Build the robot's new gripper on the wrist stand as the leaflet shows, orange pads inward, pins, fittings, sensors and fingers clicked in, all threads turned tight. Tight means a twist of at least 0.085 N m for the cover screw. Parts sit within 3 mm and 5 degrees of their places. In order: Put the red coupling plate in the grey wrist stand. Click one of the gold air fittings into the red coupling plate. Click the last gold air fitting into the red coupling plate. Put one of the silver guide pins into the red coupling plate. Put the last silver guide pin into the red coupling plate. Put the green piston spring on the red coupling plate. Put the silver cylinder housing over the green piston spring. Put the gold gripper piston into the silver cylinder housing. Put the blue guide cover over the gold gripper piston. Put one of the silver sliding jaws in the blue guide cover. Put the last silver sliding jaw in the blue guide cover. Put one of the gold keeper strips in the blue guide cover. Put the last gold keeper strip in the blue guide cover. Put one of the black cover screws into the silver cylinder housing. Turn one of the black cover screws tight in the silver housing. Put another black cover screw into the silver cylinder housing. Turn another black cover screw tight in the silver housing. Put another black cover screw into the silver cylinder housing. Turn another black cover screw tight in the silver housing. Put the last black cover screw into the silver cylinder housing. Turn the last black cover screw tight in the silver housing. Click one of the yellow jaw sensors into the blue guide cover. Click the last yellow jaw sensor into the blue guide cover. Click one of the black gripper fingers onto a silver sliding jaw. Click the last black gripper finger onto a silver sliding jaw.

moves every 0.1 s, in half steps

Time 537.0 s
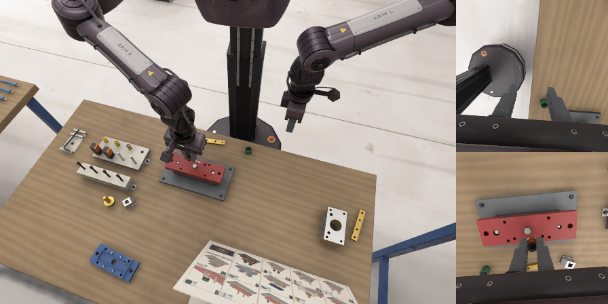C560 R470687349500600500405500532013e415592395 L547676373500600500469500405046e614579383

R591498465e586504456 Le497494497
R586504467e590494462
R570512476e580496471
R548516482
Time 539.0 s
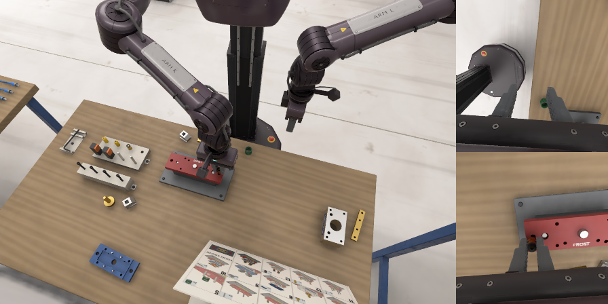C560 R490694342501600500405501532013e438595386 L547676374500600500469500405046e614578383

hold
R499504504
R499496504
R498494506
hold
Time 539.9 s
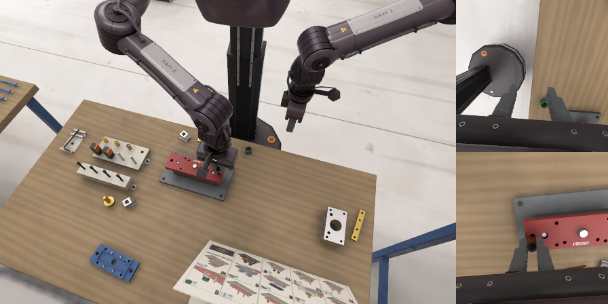C560 R490694342500600500405500532013e438595386 L547675374500600500469500405046e614578383

hold
hold
R497500501
R497494501
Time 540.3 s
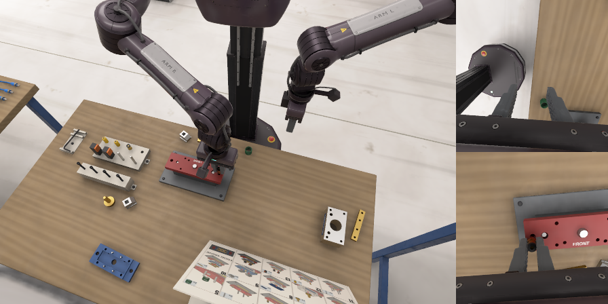C560 R489694342500600500405500532013e438595386 L547676373500600500469500405046e614578383

R497494503
hold
R498500506
R499502504
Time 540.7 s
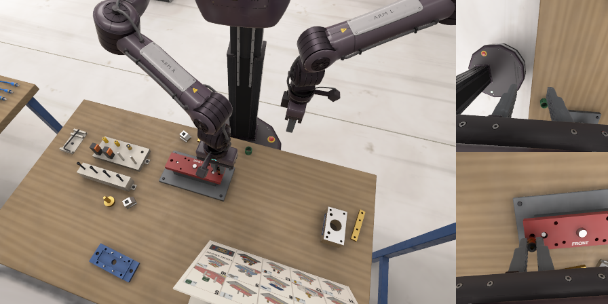C560 R489694342500600500405500532013e437595386 L547676374500600500469500405046e614578383

R497506503
R497506501
hold
hold
R497500501
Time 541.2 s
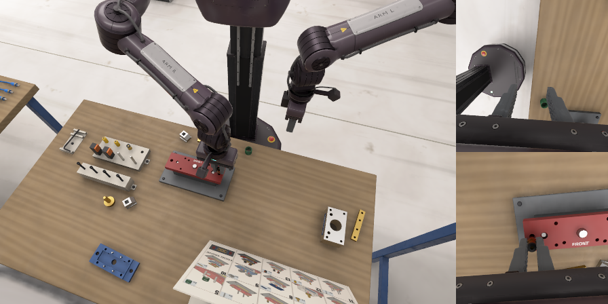C560 R489694342500600500405500532013e438595386 L547676374500600500469500405046e614578383

R499494502
hold
R501496503
R501500503
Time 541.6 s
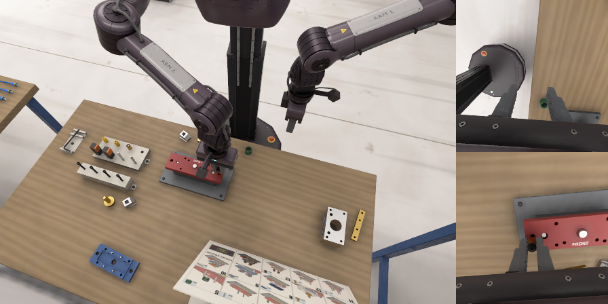C560 R489694342500600500405500532013e437595386 L547676373500600500469500405046e614578383

R501502503
R499506502
R499506502
hold
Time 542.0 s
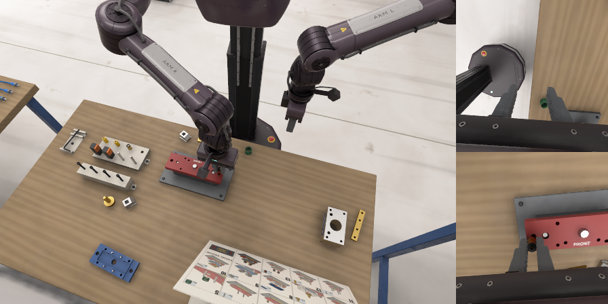C560 R490694342500600500405500532013e438595386 L547675374500600500469500405046e614578383

hold
R499500504
R497496503
R497494503
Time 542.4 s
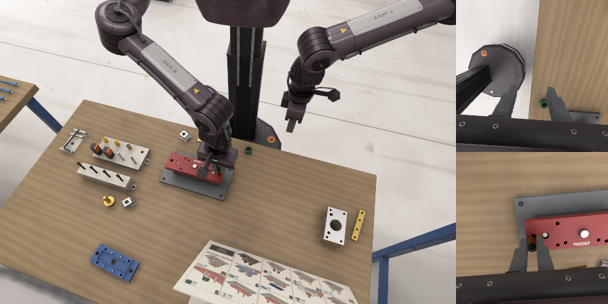C560 R490694342500600500405500532013e438595386 L547676373500600500469500405046e614578383

R495494502
R497500503
R497504503
R499506504
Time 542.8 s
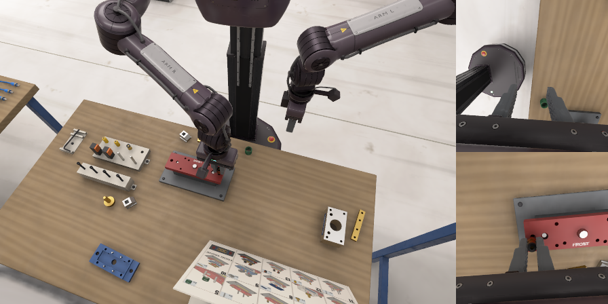C560 R489694342500600500405500532013e438595386 L547676374500600500469500405046e614578383

R499504502
R499506502
hold
hold
R499500502
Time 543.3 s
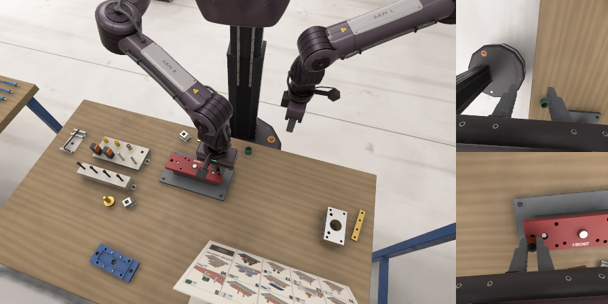C560 R489694342500600500405500532013e438595386 L547676374500600500469500405046e614578383

R499494502
R499494504
R499496508
R499500508
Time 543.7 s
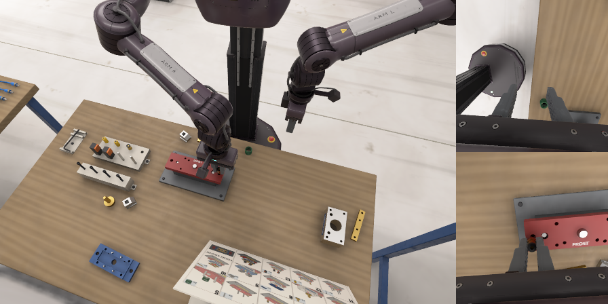C560 R490694342500600500405500532013e437595386 L547676373500600500469500405046e614578383

R499502504
R499506502
R499506502
hold
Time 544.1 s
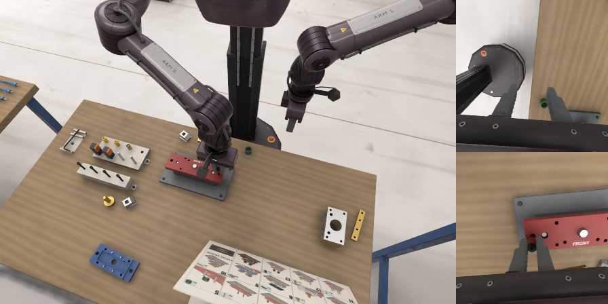C560 R490694342500600500405500532013e438595386 L547675374500600500469500405046e614578383

hold
R499500504
R499494504
R497494501
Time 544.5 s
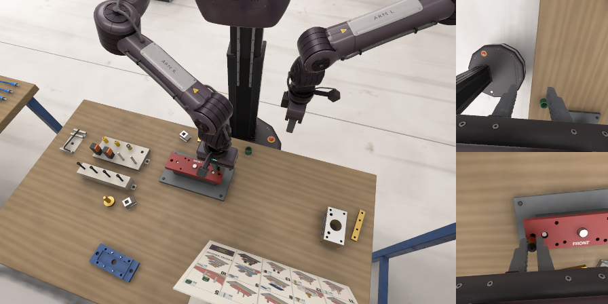C560 R490694342500600500405500532013e437595386 L547676373500600500469500405046e614578383

hold
R497500503
R499504504
R499506502
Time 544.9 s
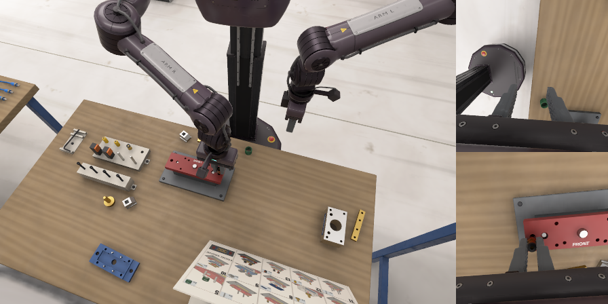C560 R489694342500600500405500532013e437595386 L547676374500600500469500405046e614578383

R499504502
hold
hold
R497500501
R497494501
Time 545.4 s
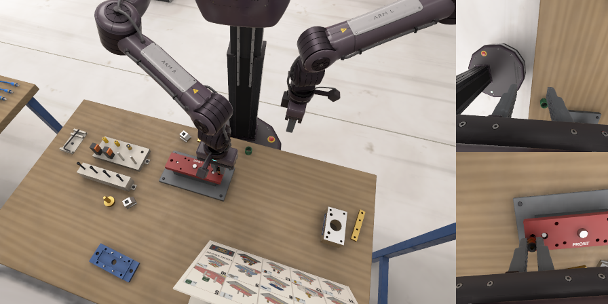C560 R489694342500600500405500532013e438595386 L547676373500600500469500405046e614578383

hold
R497496501
R497500501
R499502502
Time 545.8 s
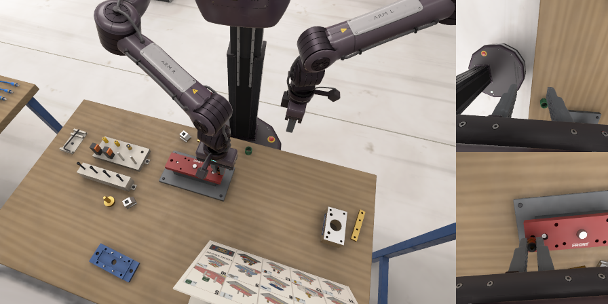C560 R489694342500600500405500532013e438595386 L547676374500600500469500405046e614578383

R499506504
R499506504
hold
hold
R499500504
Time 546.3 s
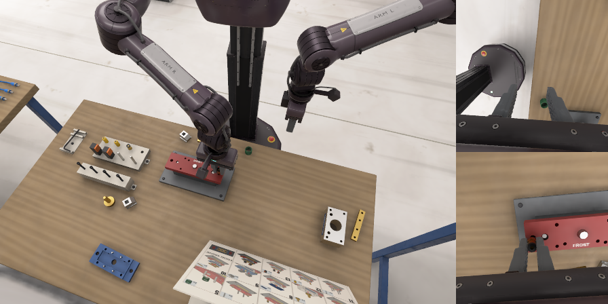C560 R489694342500600500405500532013e438595386 L547676374500600500469500405046e614578383

R499494504
R500494506
R501496509
R501500509
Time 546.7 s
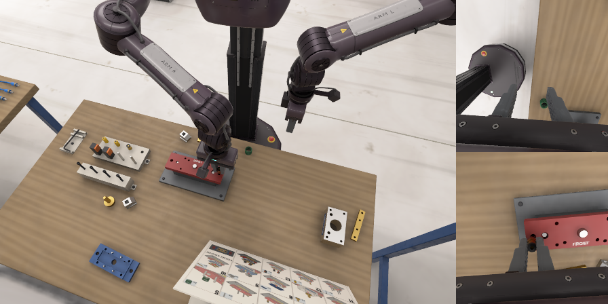C560 R490694342500600500405500532013e437595386 L547676373500600500469500405046e614578383

R498504506
R497506503
R499504504
R499506504
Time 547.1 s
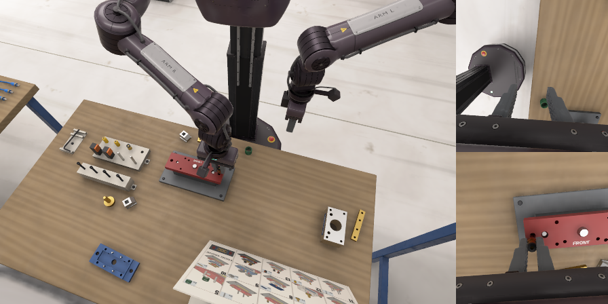C560 R490694343500600500405500532013e437595386 L547676374500600500469500405046e614578383

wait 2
R499500504
R499494502
R500494500
R501496498
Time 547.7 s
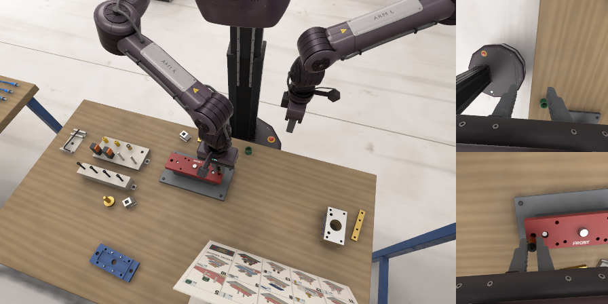C560 R490694342500600500405500532013e438595386 L547676373500600500469500405046e614578383

R500500500
R499504504
R499506504
R497506503
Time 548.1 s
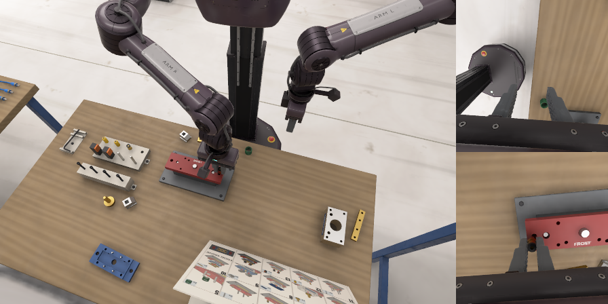C560 R490694342500600500405500532013e438595386 L547676374500600500469500405046e614578383

hold
hold
R497500503
R497496503
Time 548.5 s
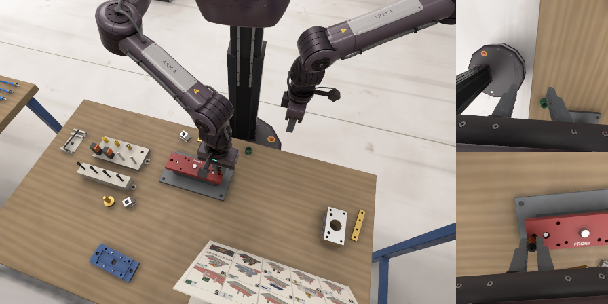C560 R490694342500600500405500532013e438595386 L547676373500600500469500405046e614578383

R494494504
R491494505
R493500506
R497504503
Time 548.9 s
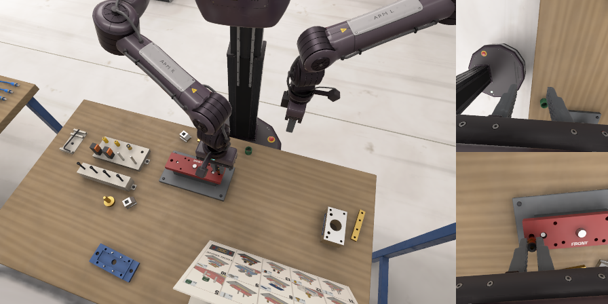C560 R489694342500600500405500532013e437595386 L547676374500600500469500405046e614578383

R499506502
R499504502
hold
hold
R499500504
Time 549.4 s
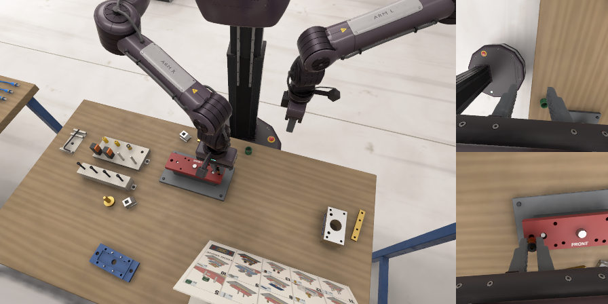C560 R489694342500600500405500532013e437595386 L547676374500600500469500405046e614578383

R499496502
R500492500
R499488497
hold
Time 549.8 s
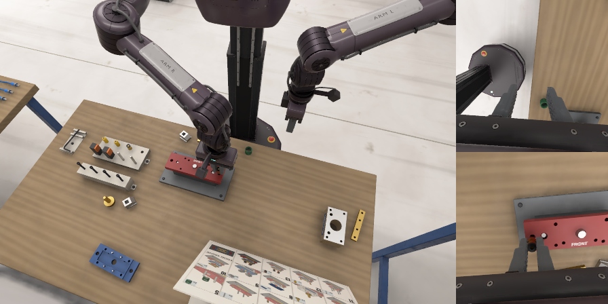C560 R489693341500600500405500532013e437595386 L547676373500600500469500405046e614578383

hold
hold
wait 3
R496498505
hold
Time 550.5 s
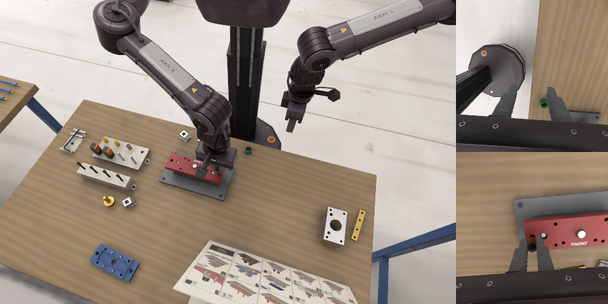C560 R489693342500600500405500532013e437594386 L547676373500600500469500405046e614578383

hold
hold
R499504502
R499508502499498502500
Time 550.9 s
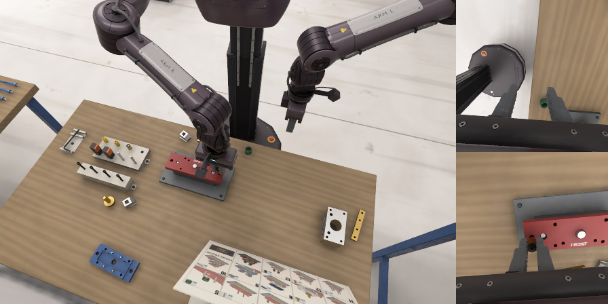C560 R489694342500600500405500532013e437595386 L547676374500600500469500405046e614578383

R499510504
R497508503
R497506503
hold
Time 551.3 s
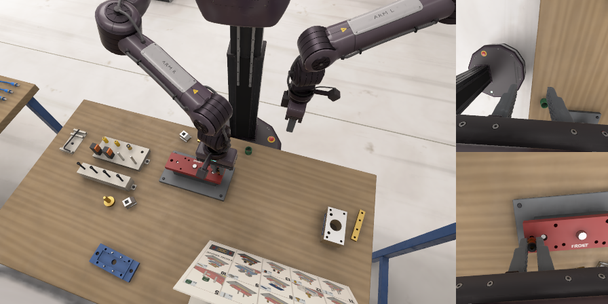C560 R489694342500600500405500531013e438595386 L547676374500600500469500405046e614578383

hold
R497500503
R497496503
R499494504
hold
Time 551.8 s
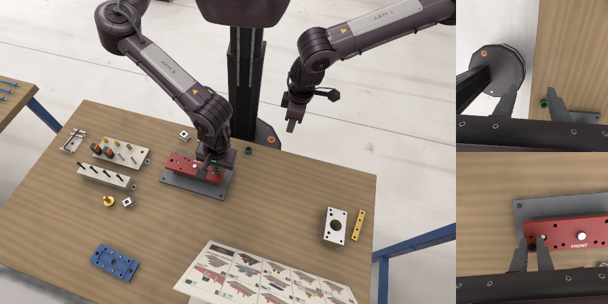C560 R489694342499600500405500531013e438595386 L547676373500600500469500405046e614578383

R499500504
R499504502
R499504502
R499506502
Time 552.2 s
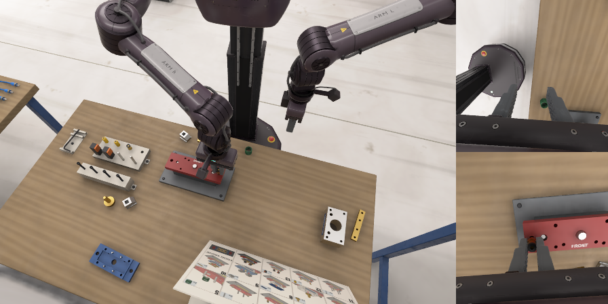C560 R489694342499600500405499531013e438595386 L547676374500600500469500405046e614578383

hold
hold
R499500504
R499496504
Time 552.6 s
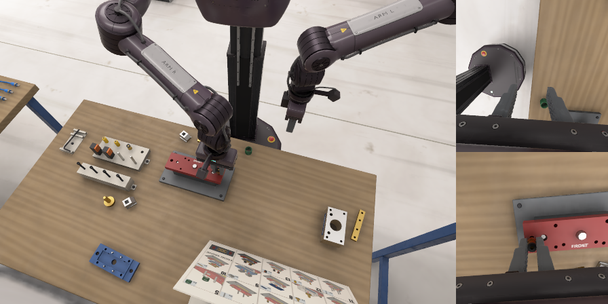C560 R489694342499600500405499531013e438595386 L547676373500600500469500405046e614578383

R497494501
hold
R499500504
R499504504
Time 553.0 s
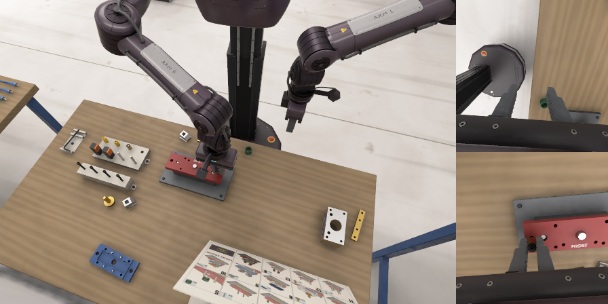C560 R489694341499600500405500531013e438595386 L547676374500600500469500405046e614578383

R499506502
R499504502
R499502504
hold
hold
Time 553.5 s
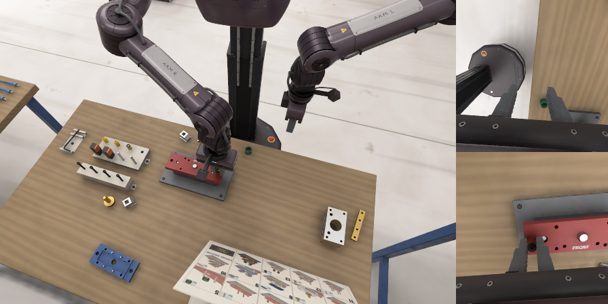C560 R489695341499600500405499531013e438596386 L547676373500600500469500405046e614578383

R499504504
R499510504
R499512504
R499514502
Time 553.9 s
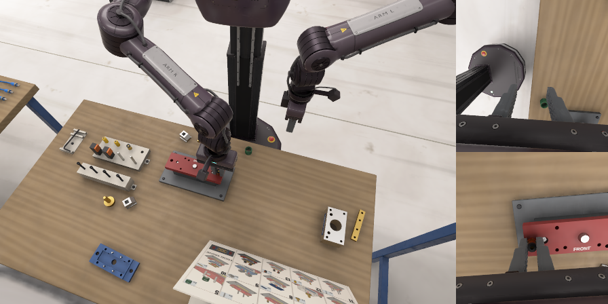C560 R489696341499600500405500531013e439596386 L547676374500600500469500405046e614578383

R499520502
R499524504
R497524503
hold
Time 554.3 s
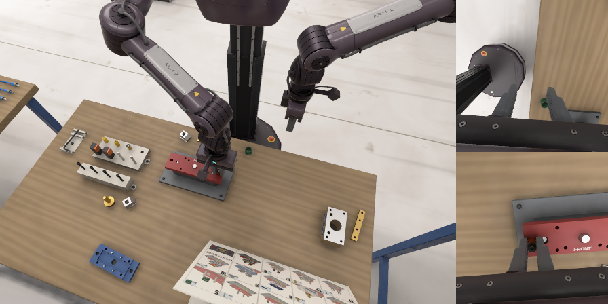C560 R489697341500600499405500531013e439597386 L547675374500600500469500405046e614578383

hold
R497508501
R497498501
R497494501
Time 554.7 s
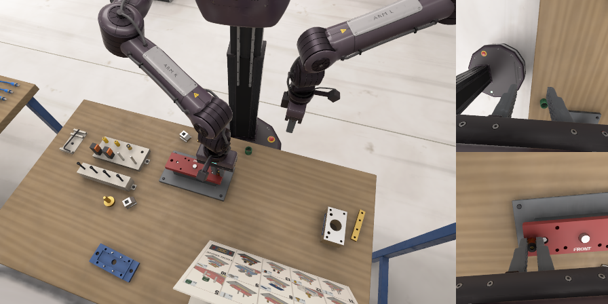C560 R489697341500600500405500531013e439597386 L547676373500600500469500405046e614578383

hold
hold
hold
R499494502500500500513
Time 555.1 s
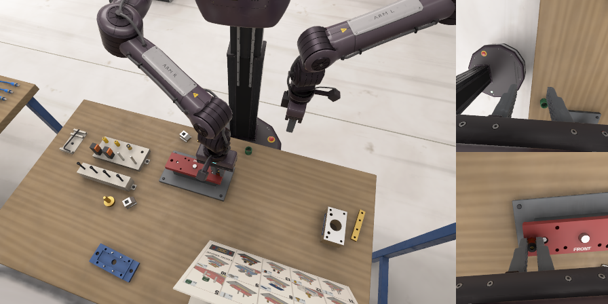C560 R489696341500600500405500531013e438597386 L547676374500600500469500405046e614578383

hold
hold
hold
hold
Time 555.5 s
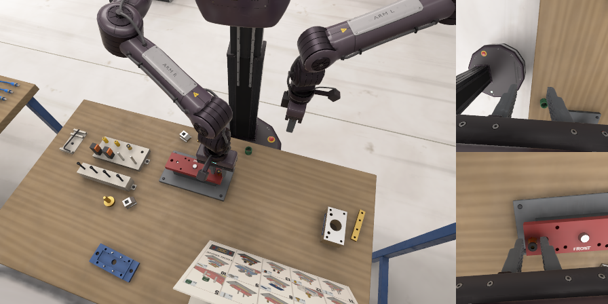C560 R489696341500600500405500531026e438596386 L547676373500600500469500405046e614578383

R496500505
hold
hold
hold
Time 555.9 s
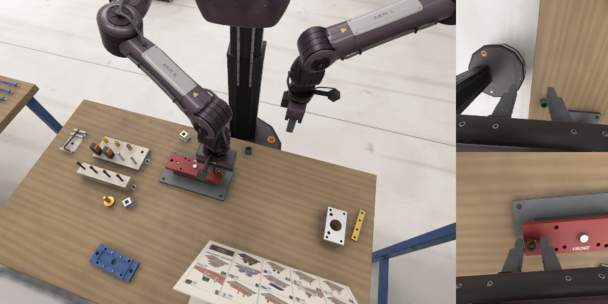C560 R489696341500600500405500531026e438596386 L547676373500600500469500405046e614578383

R499482504
R499464504
R489462506e487472501
R473472513e474476505
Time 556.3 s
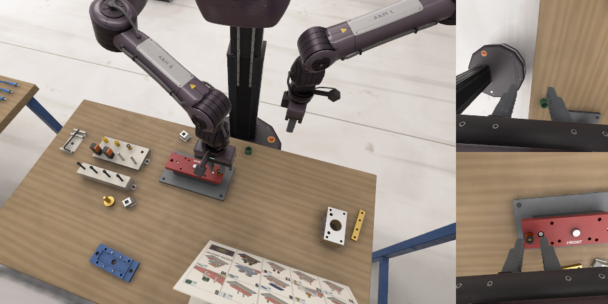C560 R488690342500600500405500531026e436593386 L547676373500600500469500405046e614578383

R448480523
R426488531500500500503
R412494538
R407498541500500500505
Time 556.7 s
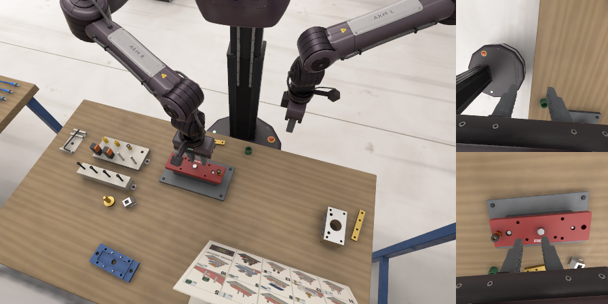C560 R471687349500600500405500531031e421590392 L547676373500600500469500405046e614578383

R407500539
R409502540
R409506540
R409508540
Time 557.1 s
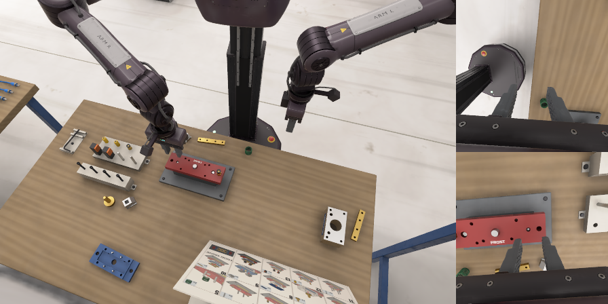C560 R450689357500600500405500531031e404588403 L547676374500600500469500405046e614578383

R407508539
R407510539e449492558
R409512540e457492556
R411514540
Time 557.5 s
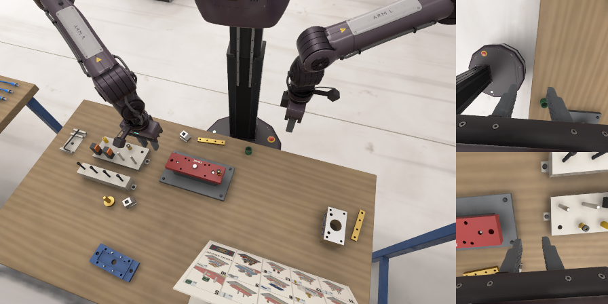C560 R429691365500600500405500531031e392587416 L547676374500600500469500405046e614579383

R412518538
R412522538
R415526535
R425530533
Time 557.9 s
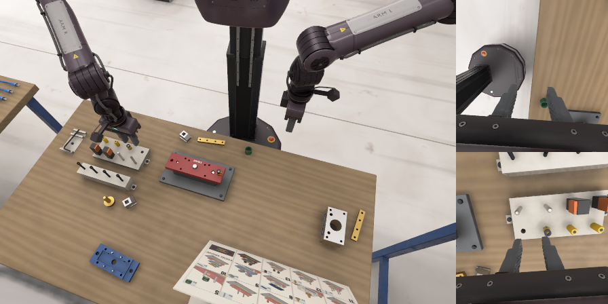C560 R410697373500600500405500531031e385588429 L547676374500600500469500405046e614578383

R450530523500500500500
R473526513
R489516506
hold
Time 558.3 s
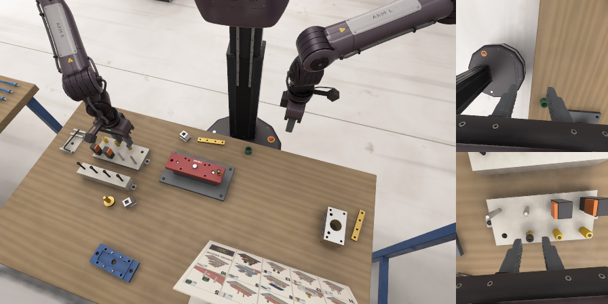C560 R404702375500600500405500531031e383590433 L547676374500600500469500405046e614578383

hold
hold
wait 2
R502498501
R504498501
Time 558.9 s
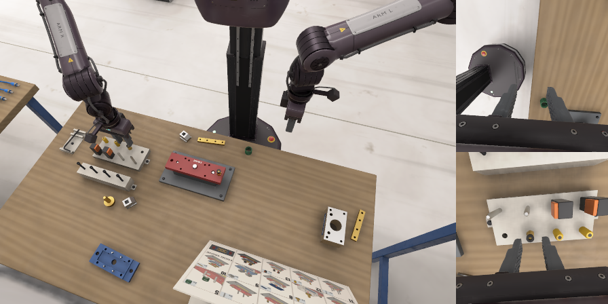C560 R404702375500600500405500531031e383590433 L547676374500600500469500405046e614578383

R504498501
hold
hold
R502508501
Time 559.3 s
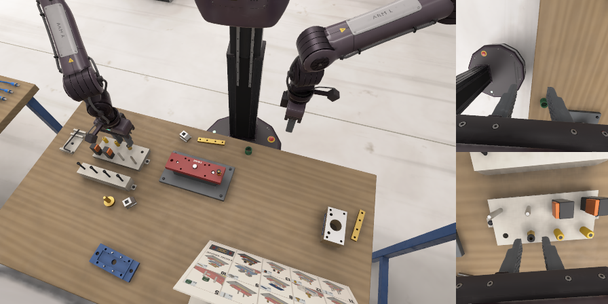C560 R405702375500600500405500531031e383590433 L547676374500600500469500405046e614578383

R504520501
R504530501
R502532501e509506476
R501524503e508504480
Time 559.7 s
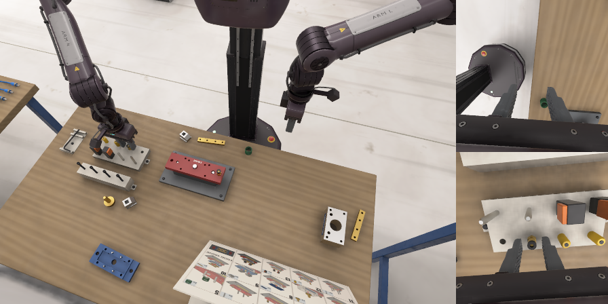C560 R405709375500600500405500531031e385592430 L547676374500600500469500405046e614579383

R500514500e505512493
R501508503e505510493
Re504500491
hold
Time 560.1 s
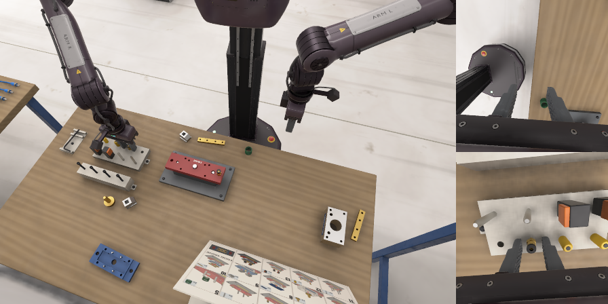C560 R405711375500600500405500531031e385593429 L547676374500600500469500405046e614579383

R502496501500500500469
hold
hold
hold
